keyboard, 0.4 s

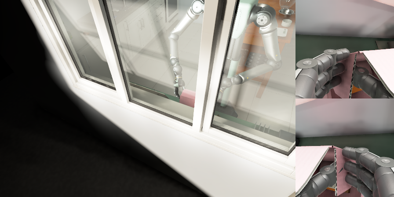R 145 1192 1117, 3 61 -79, -90 36 24, 0, tips 0 -11 145, 23 5 145, 0 6 146, -23 6 145. L 319 1191 1012, -71 61 -34, -63 -35 69, 0, tips 0 10 145, 23 -3 146, 0 -7 145, -23 -11 146. Base. Camera 1365, -8 72 69, 99 11 0

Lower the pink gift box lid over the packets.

R> d14 f27 w26 k17 j10 L> d15 f28 w25 k18 j11 index 0 -1 1 ring 0 1 0
